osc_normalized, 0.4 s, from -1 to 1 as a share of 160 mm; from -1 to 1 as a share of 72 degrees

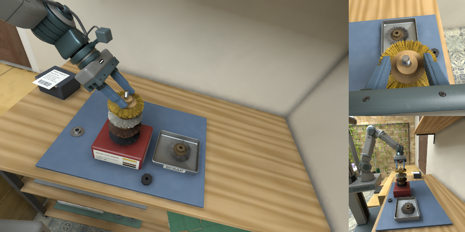R 437 -261 264, -13 -73 -67, -99 17 0, 50. Camera 51 -317 605, 70 -16 -70, -1 -98 22

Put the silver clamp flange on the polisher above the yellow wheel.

[0.008, 0.011, 0.080, 0.000, 0.000, 0.000, 0.24]
